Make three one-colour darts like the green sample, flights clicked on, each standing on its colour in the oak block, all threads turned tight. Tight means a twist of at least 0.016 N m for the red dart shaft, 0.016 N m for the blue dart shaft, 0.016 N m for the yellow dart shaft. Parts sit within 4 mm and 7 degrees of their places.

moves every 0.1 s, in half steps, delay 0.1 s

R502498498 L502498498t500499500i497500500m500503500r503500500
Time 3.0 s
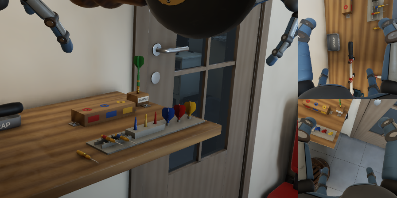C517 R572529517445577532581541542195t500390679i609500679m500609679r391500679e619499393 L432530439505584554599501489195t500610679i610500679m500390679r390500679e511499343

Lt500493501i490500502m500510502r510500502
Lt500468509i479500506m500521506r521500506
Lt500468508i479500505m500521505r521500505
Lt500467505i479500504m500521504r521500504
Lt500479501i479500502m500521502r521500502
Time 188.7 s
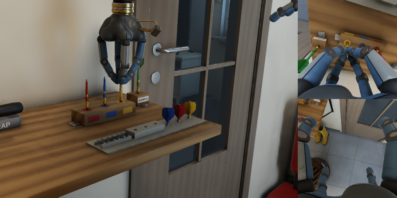C517 R609529533449577538585541533195t500390679i609500679m500609679r391500679e643499404 L481565521500600500505500400000t500510678i509500679m500491678r490500679e495473419

L500502496500600500500
L500502496500600500500e476482512
L498502496498600500500
L500502496498600500500
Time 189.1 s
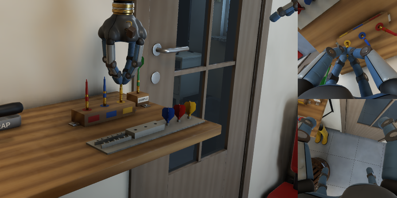C517 R609529533449577538585541533195t500390679i609500679m500609679r391500679e643499404 L481565521500600500443500418000t500510678i509500679m500491678r490500679e492471419

L500502496500600498500
L500502496500602500500
L500502496500602500500
L500502496500600500500i471502479m501525482r529499479
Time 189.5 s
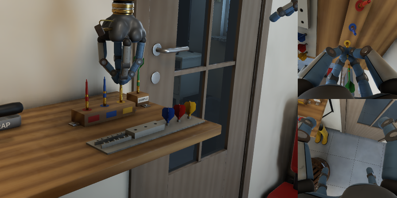C517 R609529533449577538585541533195t500390679i609500679m500609679r391500679e643499404 L481565521500600500402500481000t500510678i509500679m500491678r490500679e488468419

L500502496500600500500
L500502496500600500500e482480512
L500502496500600500500
L500502496500602500500
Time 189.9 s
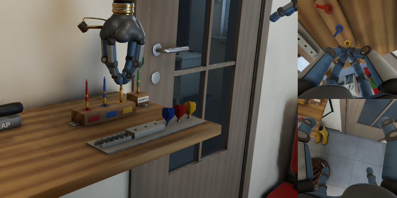C517 R609529533449577538585541533195t500390679i609500679m500609679r391500679e643499404 L480565520500600500421500561000t500510678i509500679m500491678r490500679e483465420

L500502496500582500500
L500502496500542500500
hold
hold
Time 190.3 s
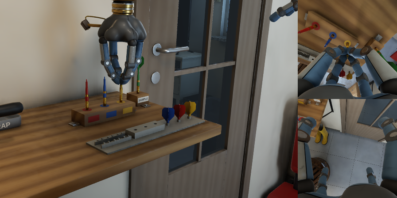C517 R609529533449577538585540533195t500390679i609500679m500609679r391500679e643499404 L480565521500600500449500586000t500510678i509500679m500491678r490500679e482463420

L500500496t500485491i476501484m501521487r524500484
L500498496t500494497i490501495m500508496r510500495
Lt500501500i501500500m500499500r499500500
L500498496
Lt500501499i501500499m500499499r499500499
L502498496500494500500t500502499i502500499m500498499r498500499
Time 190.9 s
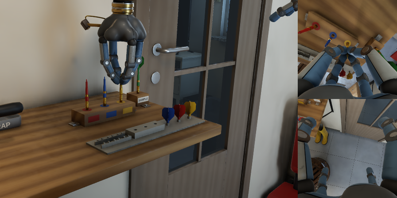C517 R609529533449577538585540533195t500390679i609500679m500609679r391500679e643499404 L480565520500600500449500586004t500512679i511500680m500489679r488500680e481463420

L502498498500460500500t500504499i505500499m500495499r495500499
L500498498500422500500t500505500i507500499m500495500r494500499
L502498496500404500500t500503501i505500500m500496501r496500500
L502498498500402500500i502500501e516506506
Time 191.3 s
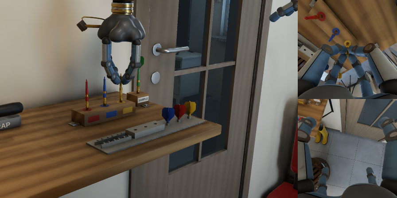C517 R609529533449577538585540533195t500390679i609500679m500609679r391500679e643499404 L480565520500600500414500551014t500517678i517500678m500484678r483500678e484466419

L502498498500402500500r500500501
L500498498500400502500
L502498498500398502500
L502498498500398500500
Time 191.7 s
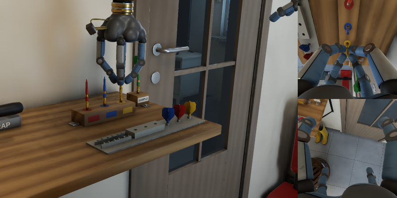C517 R609529533449577538585540533195t500390679i609500679m500609679r391500679e643499404 L480565520500600500401500487014t500517679i517500679m500483679r482500679e486468419

L502498496500398500500
L500498496500398500500e514502508
L502500498500398500500
L500498498500398500500
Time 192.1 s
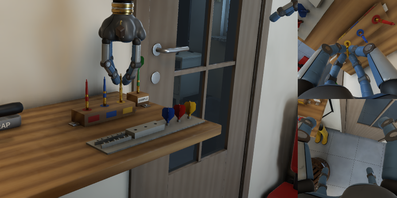C517 R609529533449577538585540533195t500390679i609500679m500609679r391500679e643499404 L480565520500600500439500421014t500517679i517500679m500483679r483500679e490470419

L500498496500400500500
L502498498500400502500
L502498498500398502500
L502498498500400500500
